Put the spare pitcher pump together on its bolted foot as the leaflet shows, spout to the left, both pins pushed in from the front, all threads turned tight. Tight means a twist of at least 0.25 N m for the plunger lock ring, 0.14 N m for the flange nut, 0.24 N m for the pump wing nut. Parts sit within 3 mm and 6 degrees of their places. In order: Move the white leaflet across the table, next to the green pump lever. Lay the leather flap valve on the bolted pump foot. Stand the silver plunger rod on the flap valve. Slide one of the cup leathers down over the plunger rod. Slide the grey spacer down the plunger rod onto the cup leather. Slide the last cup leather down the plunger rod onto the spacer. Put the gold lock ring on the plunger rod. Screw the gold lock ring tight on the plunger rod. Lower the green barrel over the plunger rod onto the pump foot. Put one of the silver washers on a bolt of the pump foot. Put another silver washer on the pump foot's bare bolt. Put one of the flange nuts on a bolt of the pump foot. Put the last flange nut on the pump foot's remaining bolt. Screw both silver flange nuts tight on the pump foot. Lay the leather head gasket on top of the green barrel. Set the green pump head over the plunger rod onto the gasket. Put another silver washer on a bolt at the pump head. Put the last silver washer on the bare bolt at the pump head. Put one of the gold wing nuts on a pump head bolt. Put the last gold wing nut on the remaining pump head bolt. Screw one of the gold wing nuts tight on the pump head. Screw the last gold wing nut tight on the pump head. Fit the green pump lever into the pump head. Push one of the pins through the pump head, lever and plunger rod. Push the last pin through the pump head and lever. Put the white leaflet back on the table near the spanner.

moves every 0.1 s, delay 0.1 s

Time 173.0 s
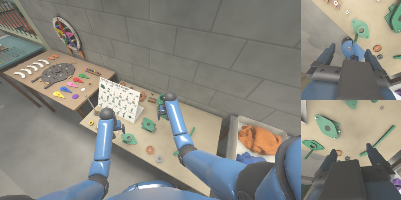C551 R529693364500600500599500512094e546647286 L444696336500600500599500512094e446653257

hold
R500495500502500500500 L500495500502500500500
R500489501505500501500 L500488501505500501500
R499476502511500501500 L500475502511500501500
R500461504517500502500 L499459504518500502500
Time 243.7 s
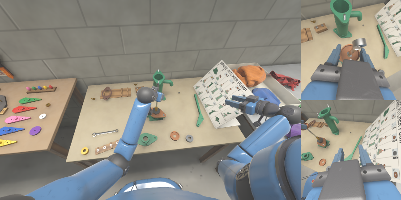C551 R610631357455550574585499553048e585647273 L513646374528571565592500460060e466645274

L500542499
L500535499
L500525499
L500517500
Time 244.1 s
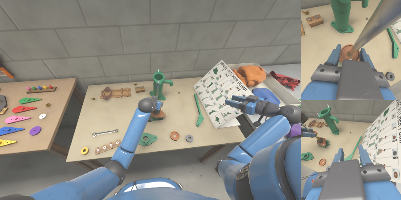C551 R610631357455550574585499553048e585647273 L513662374528571565592500460060e463648269

L499513500
L499513500
L500512500
L500512499
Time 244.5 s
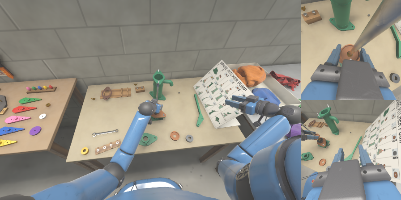C551 R610631357455550574585499553048e585647273 L512668374528571565592500460060e462649267

L499512499
L499513500
L499513500
L500511500
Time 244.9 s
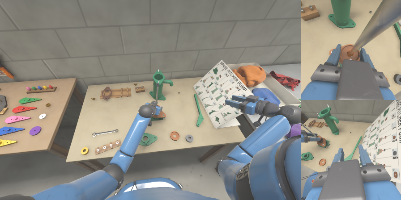C551 R610631357455550574585499553048e585647273 L512674374528571565592500460060e461649266

L500508499
L500505500
hold
hold
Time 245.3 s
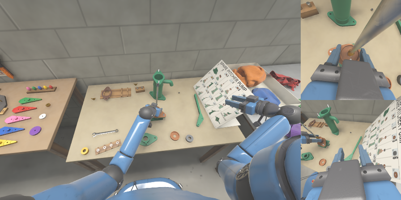C551 R610631357455550574585499553048e585647273 L512677374528571565592500460060e461649266

hold
L500500500500500500512
hold
hold
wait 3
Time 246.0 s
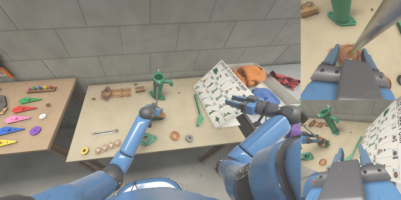C551 R610631357455550574585499553048e585647273 L512677374528571565592500460072e461649266

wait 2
L497496494
L495492488
L492491482
L491491478
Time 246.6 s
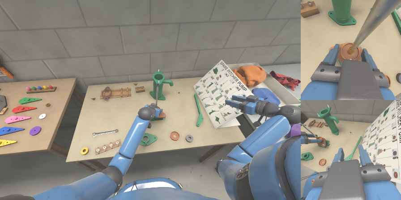C551 R610631357455550574585500553048e585647273 L511675372528571565592500460072e460650263

L496493475500503500500
L505495473500508500500
L524499471500517501500
L542503471499525501497
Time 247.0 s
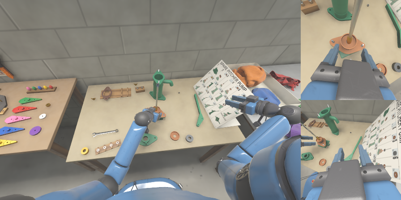C551 R610631357455550574585499553048e585647273 L511672359534571562588500452072e456653254

L549506473499529501500
L549508475498531500500
L547510477498531499496
L545512477499530499495
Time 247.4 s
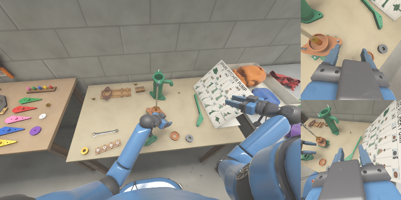C551 R610631357455550574585499553048e585647273 L530675349553572544563500422069e459652257

L542511476499530499500
L540509475500530499500
L537504474501529499500
L533501474500528499500
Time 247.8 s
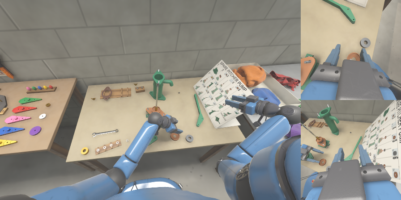C551 R610631357455550574585499553048e585647273 L549680338568572515522500402064e465649264

L527502477500523499500
L521505482500517499500
L514507489500510499500
L508507495500504499500
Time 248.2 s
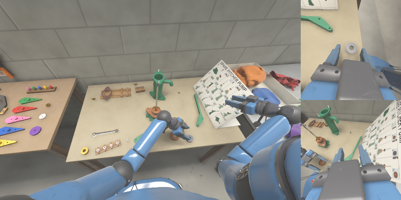C551 R610631357455550574585499553048e585647273 L561681328570571491487500401064e472645270

L503505498
hold
hold
hold
hold
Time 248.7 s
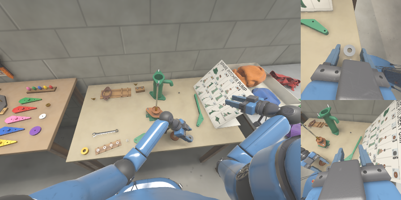C551 R610631357455550574585499553048e585647273 L564683327570570488483500401064e473645270

L504506500
L507513499500500501500
L508516499
L507517499
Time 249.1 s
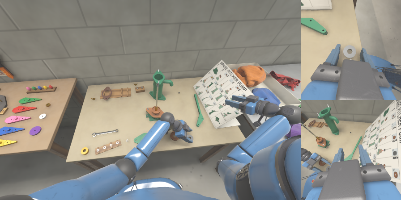C551 R610631357455550574585499553048e585647273 L566688327569571488483500401064e475644271

L506514499
L504509499
L502505499
hold
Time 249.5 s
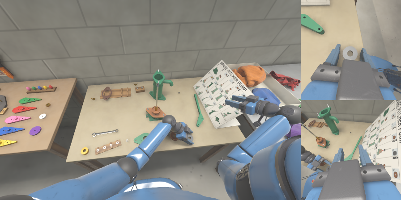C551 R610631357455550574585499553048e585647273 L568693326570571488483500401064e476643272

hold
L499499500500500500494
hold
hold
L500500500500500500494
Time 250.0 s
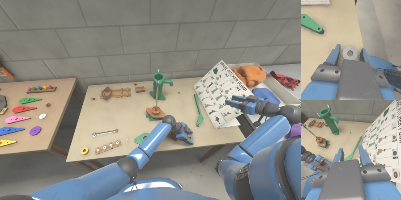C551 R610631357455550574585499553048e585647273 L568693326570571488483500401059e476643272

hold
L500500500500500500494
hold
L500499500500500500494
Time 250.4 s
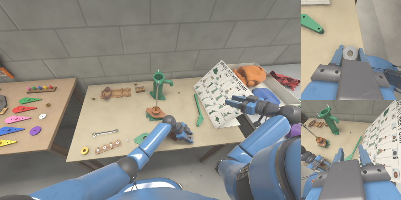C551 R610631357455550574585499553048e585647273 L568693326569571488483500401047e476643272

hold
L500499500500500500494
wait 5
L500499500
hold
hold
L500496499
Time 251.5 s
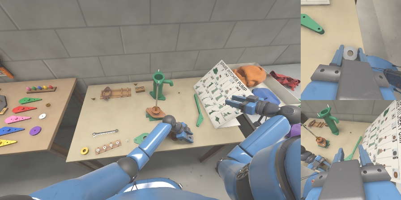C551 R610631357455550574585499553048e585647273 L568693326569571488483500401044e476643272

L500492499
L500485500
L499476501
L495467506500497500500
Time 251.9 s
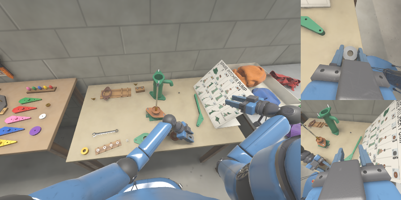C551 R610631357455550574585499553048e585647273 L568688326569571488483500401044e476643272

L491459512500493501500
L485454518499489501500
L479451521499486501500
L475451522500484501500
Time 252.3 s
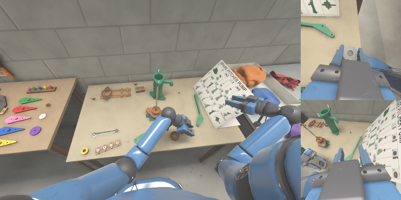C551 R610631357455550574585500553048e585647273 L563669332569572497497499400044e474644272

L474451523500483501500
L474451524500482501500
L474452525500481500500
L473452525500480500500
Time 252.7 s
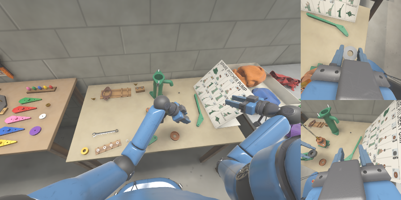C551 R610631357455550574585499553048e585647273 L551647343567573516523499403044e473642276

L472452525501479500500
L471452526501478500500
L470453527501478500500
L469453528501477499500
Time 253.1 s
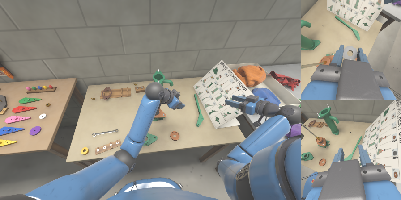C551 R610631357455550574585499553048e585647273 L540629352560573534550500413044e474639281

L468455529501475499500
L465461530501475499500
L464468530502476499500
L467478526502479499500
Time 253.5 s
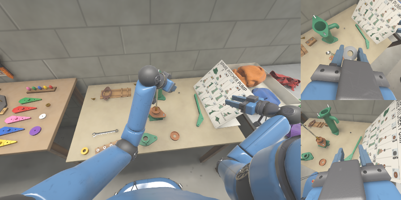C551 R610631357455550574585499553048e585647273 L523608367542571557580500440044e476630292

L471488521501483500500
L481498512500489500500
L490505504499495501500
L496504501499498501500
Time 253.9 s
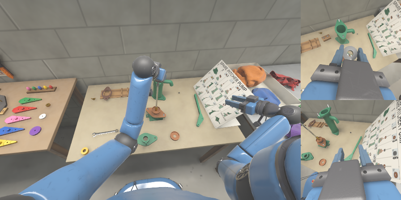C551 R610631357455550574585499553048e585647273 L513605374529571565591500459044e475629294

hold
hold
L500500499
hold
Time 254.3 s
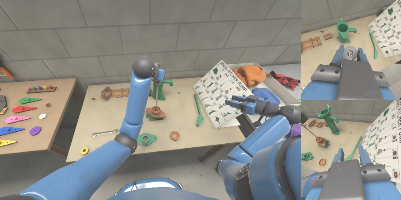C551 R610631357455550574585499553048e585647273 L512605374528571565592500460044e475628294

hold
hold
L500502500
L500505499501500500500
L500508499
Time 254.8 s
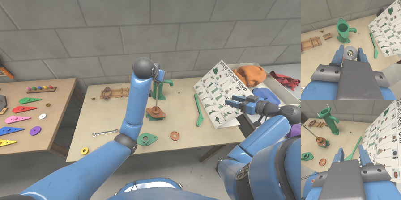C551 R610631357455550574585499553048e585647273 L512607374528571565592500460044e475630293

L501510499
L501512499500500499500
L500513499
L499514500
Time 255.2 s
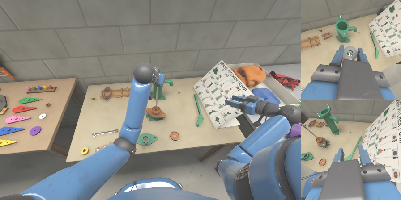C551 R610631357455550574585499553048e585647273 L512612374528571565592500460044e473633290

L500515500
L500517499
L500522499
L500532500
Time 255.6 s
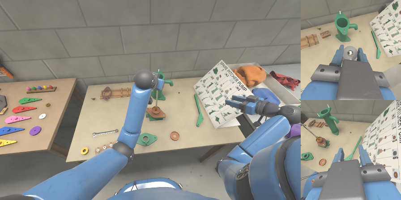C551 R610631357455550574585499553048e585647273 L512619374528570565592500460044e472636287

L500543500
L499549500
L499550499
L500549499
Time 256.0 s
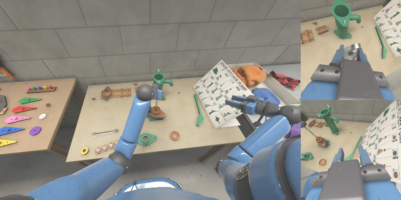C551 R610631357455550574585499553048e585647273 L512639374528571565592500460044e467642278

L500547499
L500540499
L500531500
L500521500
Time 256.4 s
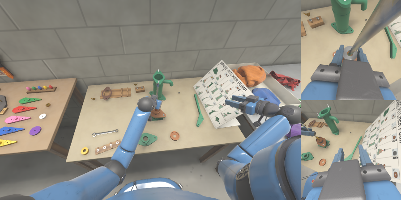C551 R610631357455550574585499553048e585647273 L513660374528570565592500460044e463648269

L499516499
L499513499
L499512499
L500512500
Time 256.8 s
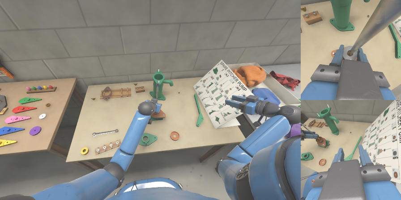C551 R610631357455550574585499553048e585647273 L512667374528570565592500460044e462649267

L500512500
L499512499
L499511499
L500509500
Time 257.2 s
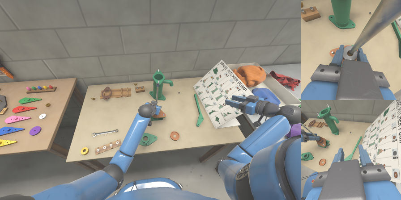C551 R610631357455550574585499553048e585647273 L512673374528571565592500460044e461649266

L500505500
L500502500
hold
hold
